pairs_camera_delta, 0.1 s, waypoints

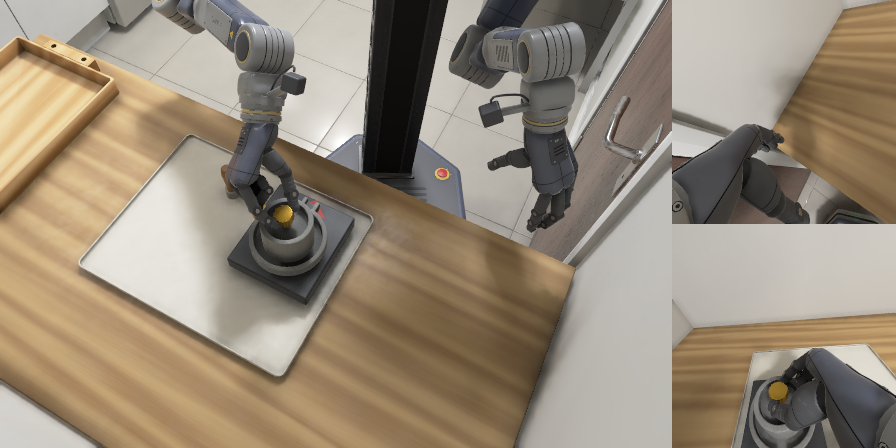R -83 -19 830, 46 76 47, -73 62 -29, 12, tips 19 28 124, 18 66 126, 7 45 63, -10 43 56, -22 42 51. L 282 -47 862, -18 35 92, -51 -83 21, 96, tips 15 11 123, 21 -104 125, 4 -104 126, -13 -105 122, -28 -103 103. Base. Camera 834, 1 -50 -87

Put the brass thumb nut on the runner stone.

R: position x=+1 y=-1 z=+0 rotation rx=+0.2 ry=+0.0 rz=-0.1 grip=-12 thumb thumb_x=+2 thumb_y=+27 thumb_z=-10 index index_x=+1 index_y=-27 index_z=-10 middle middle_x=+0 middle_y=+0 middle_z=+0 ring ring_x=+1 ring_y=-1 ring_z=+0 little little_x=+0 little_y=+0 little_z=+0 | L: position x=+0 y=-1 z=+0 rotation rx=-0.2 ry=-0.3 rz=+0.0 thumb thumb_x=+0 thumb_y=-1 thumb_z=+1 index index_x=+0 index_y=+0 index_z=+0 middle middle_x=+0 middle_y=+0 middle_z=+0 ring ring_x=+0 ring_y=+0 ring_z=+0 little little_x=+0 little_y=-1 little_z=-1 | base forward=+0 left=+0 turn_left=+0.0
